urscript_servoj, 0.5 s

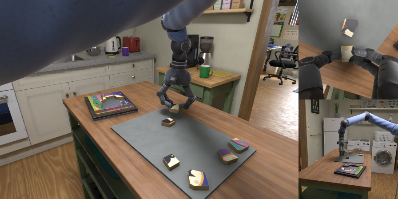R joints 117 25 -119 95 -70 23 46, 817 -105 60, 0 3 -100, -39 92 3, 31, tips 0 -29 159, 15 25 160, -15 25 160. Torso joints 581. Base. Camera 259 -584 403, 60 70 -39, 76 -65 0
servoj([2.0395, 0.4293, -2.0718, 1.6587, -1.2145, 0.4033, 0.8016])
rq_move(203)
set_thumb([0.000, -0.029, 0.159])
set_index([0.015, 0.025, 0.160])
set_middle([-0.015, 0.025, 0.160])
set_torso([0.581])
set_base([0.000, 0.000, 0.0000])

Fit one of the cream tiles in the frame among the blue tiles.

servoj([2.0812, 0.2852, -2.0926, 1.6930, -1.1381, 0.4564, 0.2440])
rq_move(209)
set_thumb([0.000, -0.027, 0.158])
set_index([0.015, 0.023, 0.160])
set_middle([-0.015, 0.023, 0.160])
set_base([0.000, 0.000, -0.0006])
